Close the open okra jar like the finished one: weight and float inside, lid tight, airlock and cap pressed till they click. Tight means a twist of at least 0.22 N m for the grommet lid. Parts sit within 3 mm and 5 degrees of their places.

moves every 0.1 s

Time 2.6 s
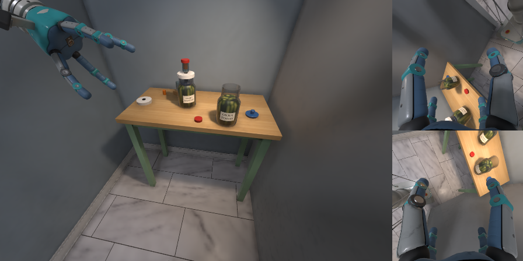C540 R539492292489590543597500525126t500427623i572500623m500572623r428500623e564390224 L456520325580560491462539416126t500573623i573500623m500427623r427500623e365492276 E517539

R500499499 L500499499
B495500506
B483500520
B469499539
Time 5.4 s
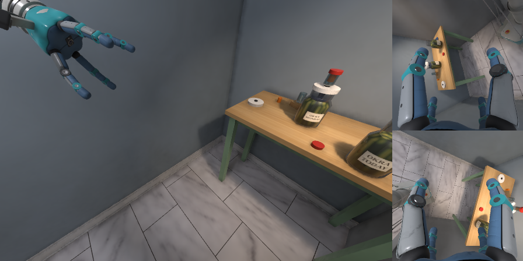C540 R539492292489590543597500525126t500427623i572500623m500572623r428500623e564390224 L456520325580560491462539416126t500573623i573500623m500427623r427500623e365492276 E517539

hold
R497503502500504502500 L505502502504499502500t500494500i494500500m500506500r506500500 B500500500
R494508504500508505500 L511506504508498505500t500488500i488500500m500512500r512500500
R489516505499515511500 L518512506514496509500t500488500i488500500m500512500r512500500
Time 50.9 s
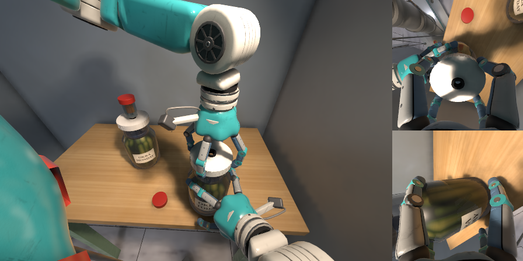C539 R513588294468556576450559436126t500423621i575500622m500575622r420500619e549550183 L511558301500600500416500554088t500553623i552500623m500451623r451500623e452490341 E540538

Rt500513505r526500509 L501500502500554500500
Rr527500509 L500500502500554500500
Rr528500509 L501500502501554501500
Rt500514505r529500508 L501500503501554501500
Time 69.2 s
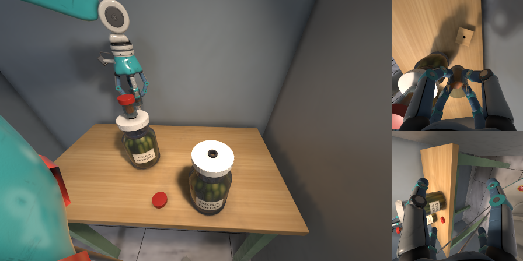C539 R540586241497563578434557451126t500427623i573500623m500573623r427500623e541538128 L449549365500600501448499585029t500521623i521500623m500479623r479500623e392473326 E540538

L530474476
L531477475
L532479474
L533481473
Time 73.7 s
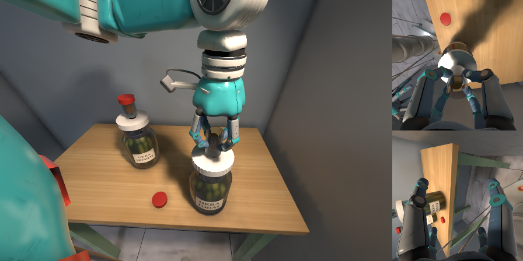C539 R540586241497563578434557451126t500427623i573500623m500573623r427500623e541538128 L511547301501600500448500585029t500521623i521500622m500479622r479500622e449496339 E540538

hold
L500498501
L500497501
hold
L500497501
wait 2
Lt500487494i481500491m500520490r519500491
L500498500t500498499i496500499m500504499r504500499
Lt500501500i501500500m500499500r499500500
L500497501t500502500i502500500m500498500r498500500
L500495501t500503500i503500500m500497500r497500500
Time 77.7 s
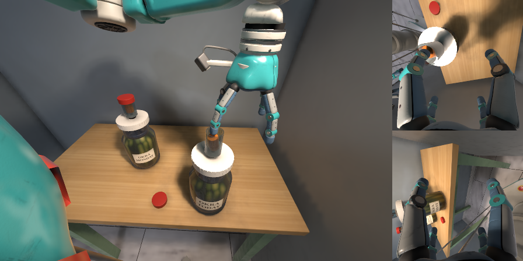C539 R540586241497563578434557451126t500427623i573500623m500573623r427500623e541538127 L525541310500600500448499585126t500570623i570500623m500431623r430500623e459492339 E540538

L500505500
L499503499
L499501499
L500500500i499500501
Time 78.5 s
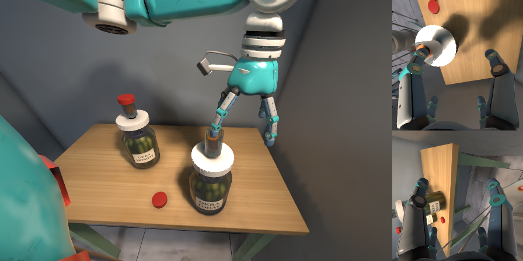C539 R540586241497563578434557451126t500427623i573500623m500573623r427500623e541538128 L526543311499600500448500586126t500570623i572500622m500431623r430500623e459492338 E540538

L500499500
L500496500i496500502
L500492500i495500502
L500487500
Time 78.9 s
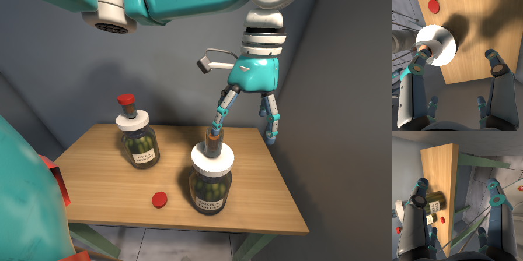C539 R540586241497563578434557451126t500427623i573500623m500573623r427500623e540538127 L526541311500600500448500585126t500570623i569500624m500431623r430500623e459492339 E540538

L500484500i500500499
L500489500i502500499
hold
hold
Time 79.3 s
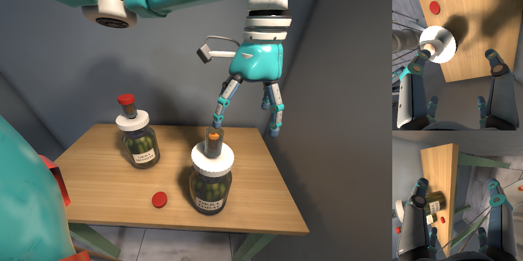C539 R540586241497563578434557451126t500427623i573500623m500573623r427500623e541538127 L526537311500600500448500585126t500570623i569500623m500431623r430500623e460490339 E540538

L495492504t500496500i496500500m500504500r505500500
L490485509t500488500i488500500m500511500r513500500
L478485517m500511500
L466490523500501500500t500491500i489500500m500510500r512500500
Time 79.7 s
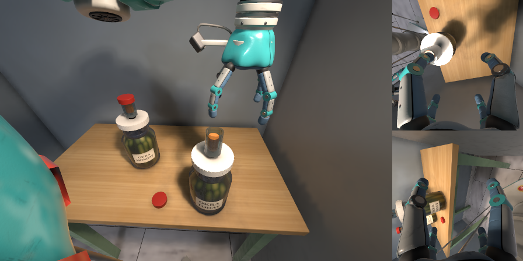C539 R539586241497563578434557451126t500427623i573500623m500573623r427500623e540538128 L521533315500600500448500585107t500560624i560500623m500440624r441500623e454487341 E540538

L458498524t500495500i489500500m500510500r512500500
L454508520499502500500t500496500i489500500m500511500r512500500
L454518511t500495500i489500500m500510500r512500500
L456526503500501501500t500493500i489500500m500511500r512500500
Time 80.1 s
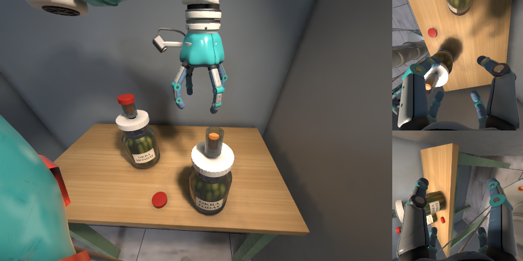C539 R540586241497563578434557451126t500427623i573500623m500573623r427500623e541538127 L502536323501600500450501587089t500554624i548500623m500451624r454500623e431485342 E540538

L461533494500501501500t500492500i489500500m500511500r505500500
L466537488500502500500t500492500i495500500m500510500r505500500
L470539483t500492500i495500500m500505500r504500500
L474540479t500491500m500503500
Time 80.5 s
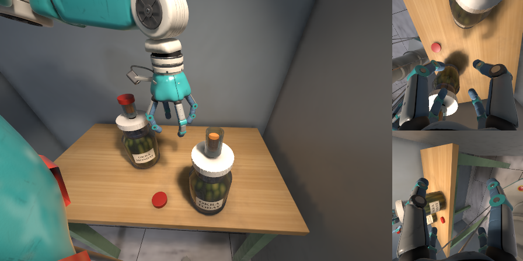C539 R540586241497563578434557451126t500427623i573500623m500573623r427500623e541538127 L486553319500600500452500588069t500544624i539500623m500462624r461500623e417490337 E540538

L479542476500501500500t500497499i492500499m500507499r506500499
L483542474t500490497i482500495m500518495r517500495
L485543473t500497500i501500500m500500499r500500501
L487543473500501500500i505500501r496500501
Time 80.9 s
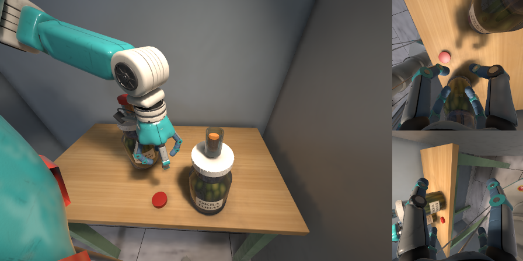C539 R540586241497563578434557451126t500427623i573500623m500573623r427500623e541538127 L478572308500600500453500588049t500535622i528500621m500472621r472500621e412501332 E540538

L490542476t500502501m500491502
L492540479
L495532485
L497522491
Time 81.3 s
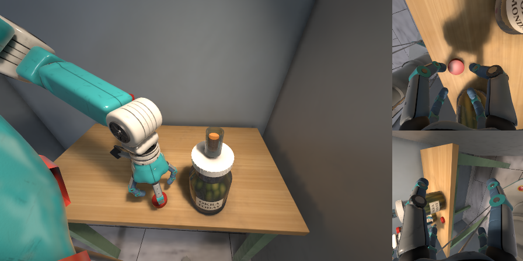C539 R540586241497563578434557451126t500427623i573500623m500573623r427500623e541538128 L475590299500600500453500588059t500537623i536500623m500464623r464500623e412512326 E540538

L499510496
hold
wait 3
L500499501
L501499501
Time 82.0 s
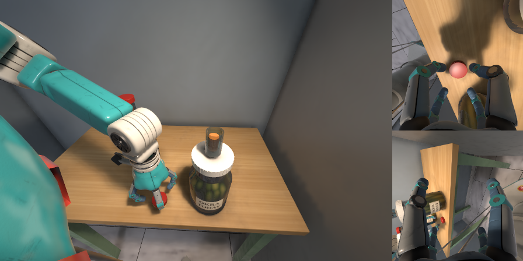C539 R540586241497563578434557451126t500427623i573500623m500573623r427500623e541538128 L474593298500600500453500588060t500537623i536500623m500464623r464500623e412514324 E540538

hold
hold
hold
L500504500
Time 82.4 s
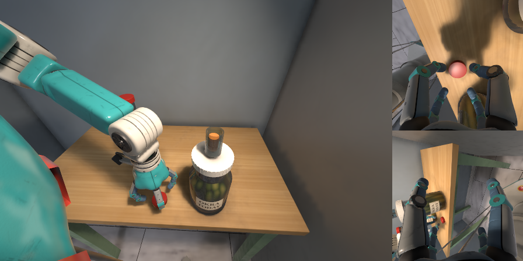C539 R540586241497563578434557451126t500427623i573500623m500573623r427500623e541538128 L475593298500600500453500588060t500537623i536500623m500464623r464500623e412514325 E540538

L500510501
L500515501
L499518500
L499517500
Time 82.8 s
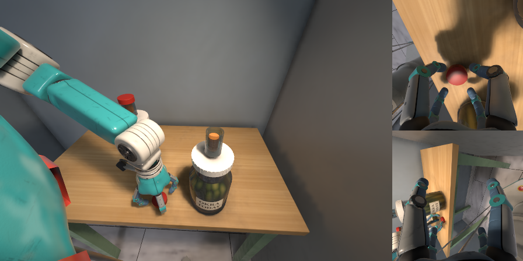C539 R540586241497563578434557451126t500427623i573500623m500573623r427500623e541538127 L475600299500600500453500588060t500537623i536500623m500464623r464500623e413517323 E540538

L500512500
L500506500
hold
L500499500501501500500
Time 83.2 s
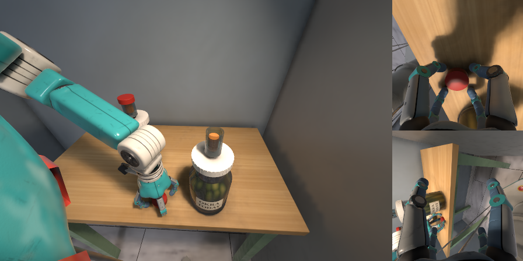C539 R540586241497563578434557451126t500427623i573500623m500573623r427500623e541538127 L475603299500600500453500588060t500537623i536500623m500464623r464500623e413518322 E540538

Lt500496500i496500500m500504500r504500500
L500499500500500500500t500495500i495500500m500505500r505500500
Lt500495500i495500500m500505500
Lt500495500i495500500m500505500r505500500
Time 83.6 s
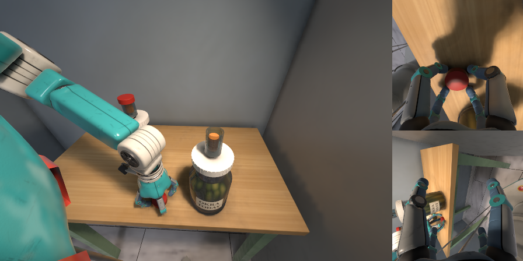C539 R540586241497563578434557451126t500427623i573500623m500573623r427500623e541538127 L475603299500600500454500589050t500532623i532500623m500468623r468500623e413518322 E540538

Lt500495500i495500500m500505500r505500500
Lt500495500i495500500m500505500
Lt500495500i495500500m500505500r505500500
Lt500495500i495500500m500505500r505500500
Lt500500499i499500500m500500499r502500500
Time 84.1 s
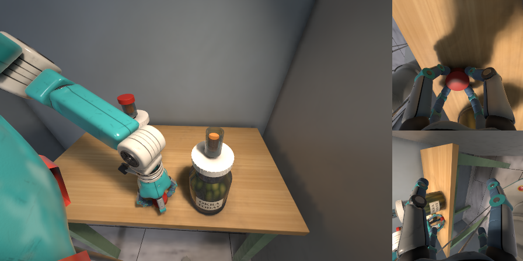C539 R540586241497563578434557451126t500427623i573500623m500573623r427500623e541538127 L475603299500600500454500589041t500527624i527500624m500473624r473500623e413518322 E540538

Lt500487495i482500492m500518492r517500493
Lt500476487i466500480m500534480r533500481
Lt500468480i457500468m500543469r542500469
Lm500541470
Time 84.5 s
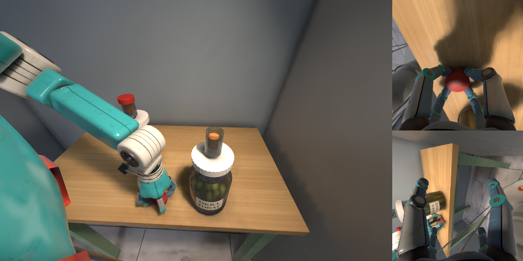C539 R540586241497563578434557451126t500427623i573500623m500573623r427500623e541538127 L475603299500600500454500589036t500525622i525500622m500475622r475500622e413518322 E540538

Li459500470m500541471r540500471
hold
Lt500470482
hold
L500497500
L500490500
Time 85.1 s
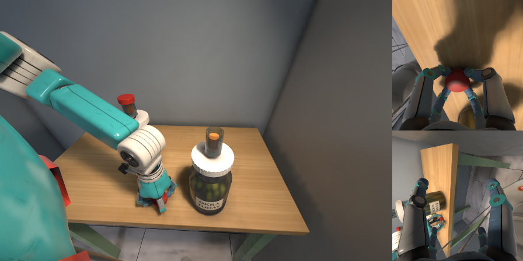C539 R540586241497563578434557451126t500427623i573500623m500573623r427500623e541538127 L475603299500600500454500589036t500524622i525500622m500475622r475500622e413518322 E540538

L501481501
L503470503
L505460506
L508455510
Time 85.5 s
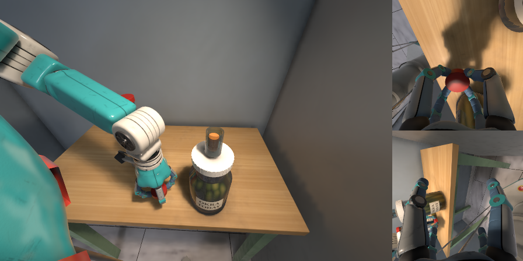C539 R540586241497563578434557451126t500427623i573500623m500573623r427500623e541538128 L476590300500600500454500589036t500524622i525500622m500475622r475500622e413513326 E540538

L512453513
L515454515
L517455517
L519457517500501500500
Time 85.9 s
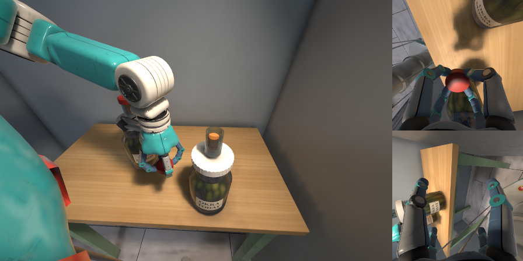C539 R540586241497563578434557451126t500427623i573500623m500573623r427500623e541538127 L482570307500600500454500589036t500524622i525500622m500475622r475500622e416502333 E540538

L521457517
L524458515
L526458513500501500500
L528458509
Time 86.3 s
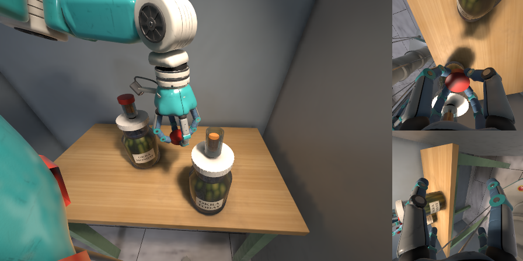C539 R540586241497563578434557451126t500427623i573500623m500573623r427500623e541538127 L492552313500600500455500589036t500524622i525500622m500475622r475500622e424494338 E540538

L529459504500501500500
L530461494
L530466485500501501500
L525478475
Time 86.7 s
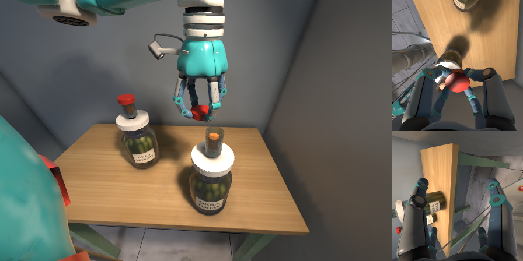C539 R540586241497563578434557451126t500427623i573500623m500573623r427500623e541538127 L505535311500600500457500590036t500524622i525500622m500475622r475500622e440489342 E540538

L519491471500501500500
L510503478
L504510487
L501508494
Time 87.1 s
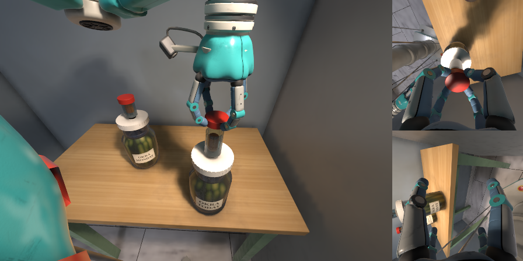C539 R540586241497563578434557451126t500427623i573500623m500573623r427500623e540538128 L511535302499600500457500591036t500524622i525500622m500475622r475500622e451491340 E540538

L500503498
hold
hold
L499500500
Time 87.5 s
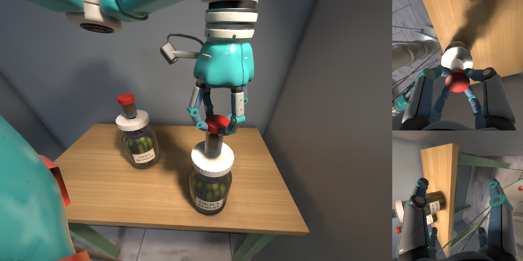C539 R540586241497563578434557451126t500427623i573500623m500573623r427500623e541538127 L511536301500600500457500591036t500524622i525500622m500475622r475500622e451492340 E540538

L499502500
L499503500
L499504500
L500505500
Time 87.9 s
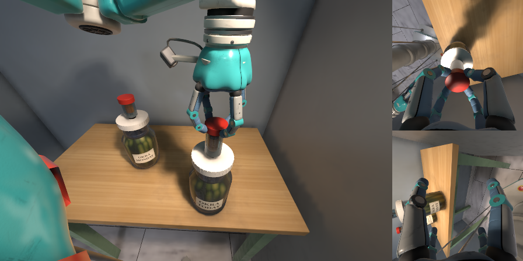C539 R540586241497563578434557451126t500427623i573500623m500573623r427500623e541538127 L511538302500600500457500591036t500524622i525500622m500475622r475500622e450493340 E540538

L500505500
L500505500
L500506500
L500508501
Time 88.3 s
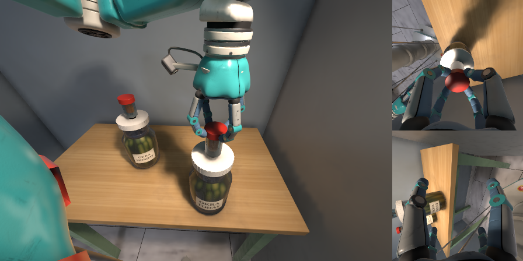C539 R540586241497563578434557451126t500427623i573500623m500573623r427500623e541538128 L511541302499600500458500591036t500524622i525500622m500475622r475500622e450494340 E540538

L500507501
L500507501
L500510501
L500512501
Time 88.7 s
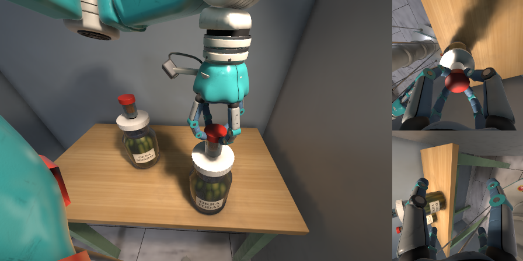C539 R540586241497563578434557451126t500427623i573500623m500573623r427500623e541538128 L511542302500600500458500591036t500524622i525500622m500475622r476500621e450495340 E540538

L500515501
hold
hold
L501500502500500500500
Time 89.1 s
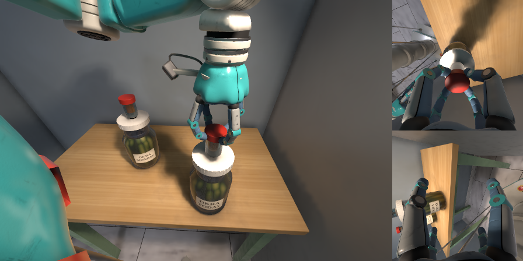C539 R540586241497563578434557451126t500427623i573500623m500573623r427500623e541538128 L511542302500600501458500591036t500524622i525500622m500475621r476500621e450495340 E540538

hold
hold
hold
hold
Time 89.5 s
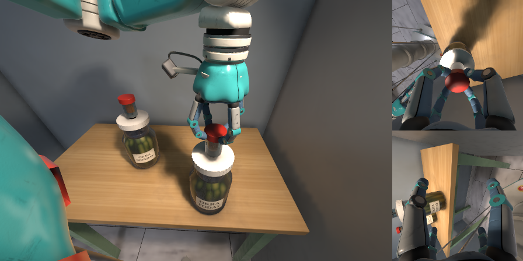C539 R540586241497563578434557451126t500427623i573500623m500573623r427500623e541538128 L511542302500600501458500591036t500524622i525500622m500475622r475500622e450495340 E540538

L501501501
L500500501
L500499500
hold
L500498501
L500497500
hold
L500496500
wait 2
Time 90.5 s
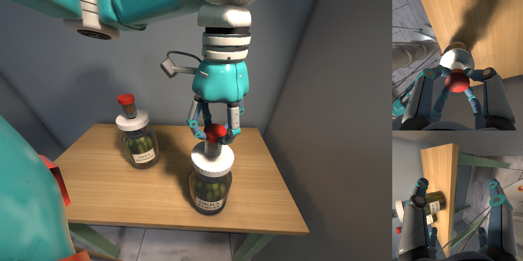C539 R540586241497563578434557451126t500427623i573500623m500573623r427500623e541538127 L511542301500600500458500591036t500524622i525500622m500475622r475500622e449495339 E540538

L500497500t500481491i472500486m500528486r527500486
Lt500497499i494500499m500506499r505500499
L500498500t500501500i501500500m500499500r499500500
Lt500502500i502500500m500498500r498500500
Lt500503499i502500499m500497499r497500499
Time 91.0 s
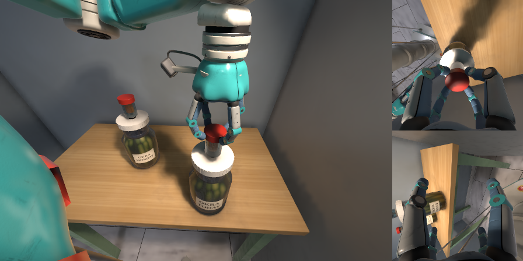C539 R540586241497563578434557451126t500427623i573500623m500573623r427500623e541538127 L511541301500600501458500591042t500527623i528500623m500472623r473500623e449495339 E540538

Lt500506500i506500500m500495500r494500500
Lt500508500i508500500m500492500r493500500
Lt500506501m500494501r494500501
hold
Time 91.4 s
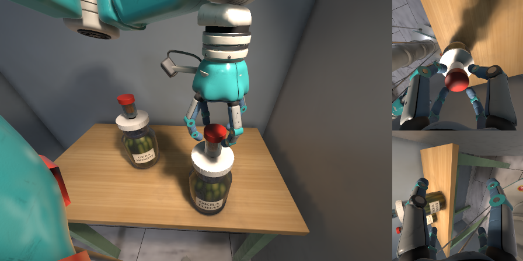C539 R540586241497563578434557451126t500427623i573500623m500573623r427500623e541538127 L511541301500600501458500591056t500535623i535500623m500465623r466500623e449495339 E540538

hold
Lr499500500
L499500499r499500500
hold
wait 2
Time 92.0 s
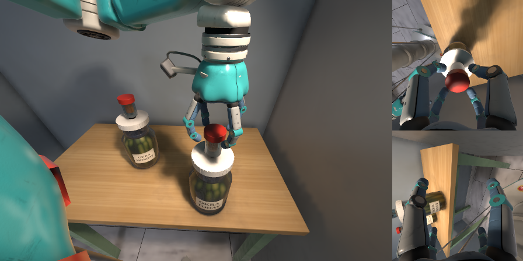C539 R540586241497563578434557451126t500427623i573500623m500573623r427500623e541538127 L510542301500600501458500591057t500535623i536500623m500465623r465500623e449495339 E540538

L500491500
L500483500t500505500i504500500m500496500r495500500
L501482500500499499500t500513500i512500500m500487500r487500500
L504485500500498497500t500521500i520500500m500479500r479500500
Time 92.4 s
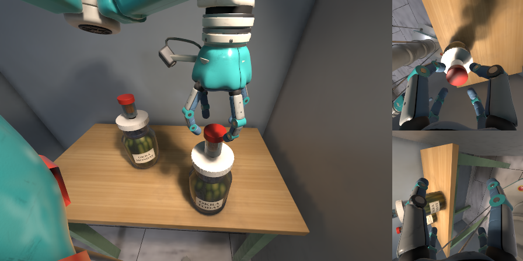C539 R540586241497563578434557451126t500427623i573500623m500573623r427500623e541538127 L511536301501600501457500590066t500540623i539500623m500461623r461500623e450492340 E540538

L511486503501495492500t500522500i522500500m500477500r478500500
L519486505502490486500
L527482507502487481500
L534477508502485477500
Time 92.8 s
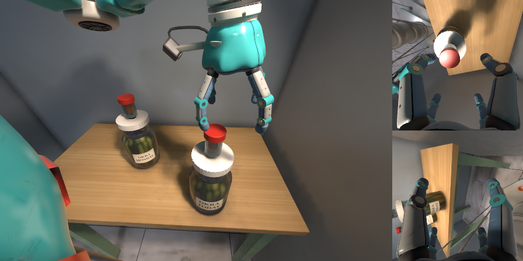C539 R540586241497563578434557451126t500427623i573500623m500573623r427500623e541538127 L519530304520598504446508584108t500561623i560500623m500439624r440500623e449491341 E540538

L537473508501484475500
L537471507499485475500r499500500
L536470506498486476500
L535470506497487476500
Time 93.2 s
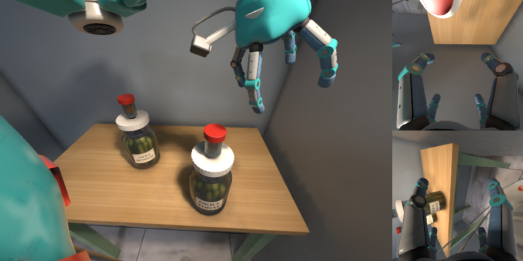C539 R540586241497563578434557451126t500427623i573500623m500573623r427500623e541538127 L536517307553584512435531569110t500562623i561500623m500438623r439500623e451493340 E540538

L532471505496489477500
L527473504496491480500
L519479503497493485500
L512486501498496491500
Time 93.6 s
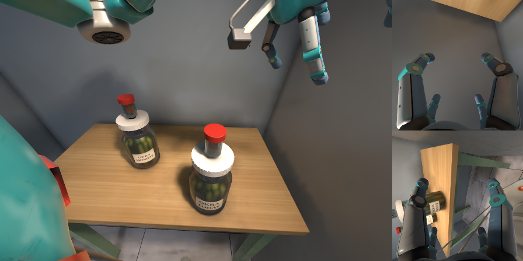C539 R540586241497563578434557451126t500427623i573500623m500573623r427500623e541538127 L549506309573566517438554557110t500562623i561500623m500438623r438500623e454497338 E540538

L506493500
L501497499500500499500
hold
L499499500
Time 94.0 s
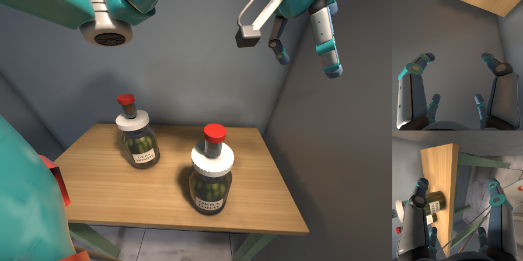C539 R540586241497563578434557451126t500427623i573500623m500573623r427500623e541538127 L550504309575564517439556556110t500562623i561500623m500438623r438500623e455497338 E540538

hold
hold
hold
hold
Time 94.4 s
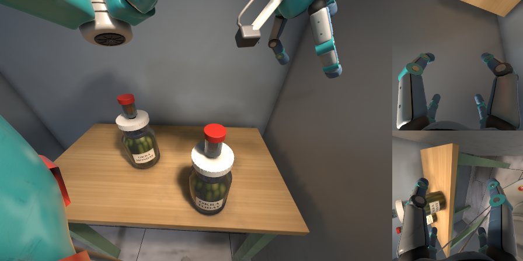C539 R540586241497563578434557451126t500427623i573500623m500573623r427500623e541538127 L550504309575564517439556556110t500562623i561500623m500438623r438500623e455497338 E540538

hold
hold
hold
hold
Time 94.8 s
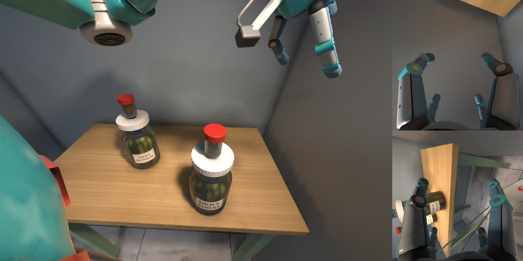C539 R540586241497563578434557451126t500427623i573500623m500573623r427500623e541538127 L550504309575564517439556556110t500562623i561500623m500438623r438500623e455497338 E540538

done
